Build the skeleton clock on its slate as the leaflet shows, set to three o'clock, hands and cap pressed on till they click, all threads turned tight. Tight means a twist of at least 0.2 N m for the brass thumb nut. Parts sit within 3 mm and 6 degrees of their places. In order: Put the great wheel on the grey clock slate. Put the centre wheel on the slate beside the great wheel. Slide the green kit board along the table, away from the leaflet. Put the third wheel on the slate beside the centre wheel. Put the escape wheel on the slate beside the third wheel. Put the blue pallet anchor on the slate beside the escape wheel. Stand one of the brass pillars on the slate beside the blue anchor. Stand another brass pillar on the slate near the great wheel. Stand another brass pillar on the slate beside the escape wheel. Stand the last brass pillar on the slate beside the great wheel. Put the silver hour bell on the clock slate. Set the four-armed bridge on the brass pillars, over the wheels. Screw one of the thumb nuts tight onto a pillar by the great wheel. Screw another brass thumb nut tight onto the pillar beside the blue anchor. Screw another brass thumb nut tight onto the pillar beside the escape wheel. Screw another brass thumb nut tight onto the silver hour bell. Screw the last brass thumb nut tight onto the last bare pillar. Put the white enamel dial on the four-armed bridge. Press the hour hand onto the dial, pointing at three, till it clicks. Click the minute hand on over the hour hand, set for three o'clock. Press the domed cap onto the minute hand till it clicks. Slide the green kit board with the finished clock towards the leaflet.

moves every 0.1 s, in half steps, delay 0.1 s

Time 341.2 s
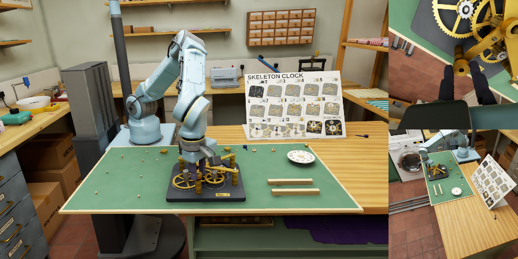C523 R496601403501600500576499565024e494520479

R491502510499606503500
R494502507501564502500
R494502502501520502500
hold
hold
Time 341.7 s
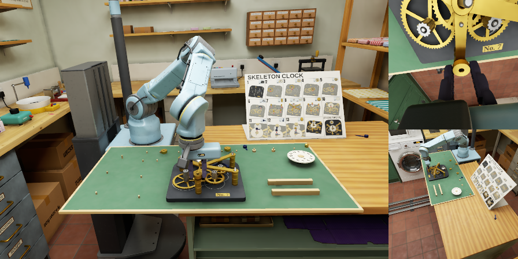C523 R495601405501600500600499499024e502525482

R500500500500500500500
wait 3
R496500500501494502510
R493502498501480502507
R493502492501442502500
R498500488500404500500
